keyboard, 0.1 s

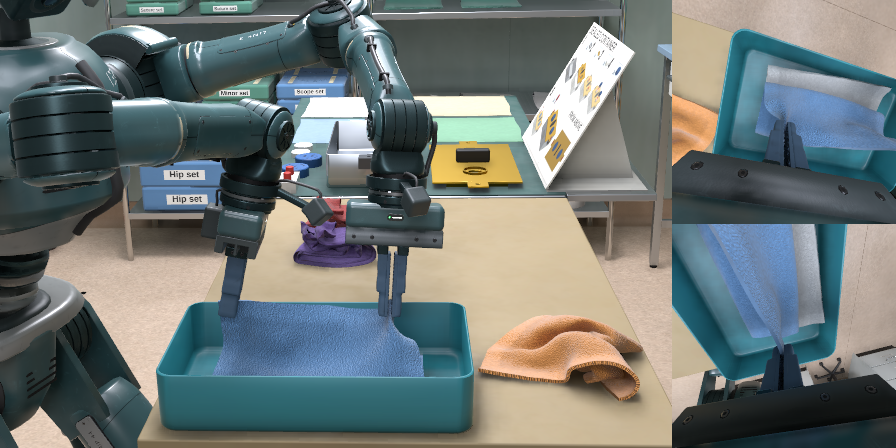R -136 463 1102, -21 97 -11, -2 -12 -99, 3. L 51 470 1107, -7 98 -19, -100 -7 3, 4. Base. Camera 576, -1 32 95, 100 3 0

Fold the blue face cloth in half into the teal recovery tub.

R> f5 w4 k1 x3 L> f5 w4 x3
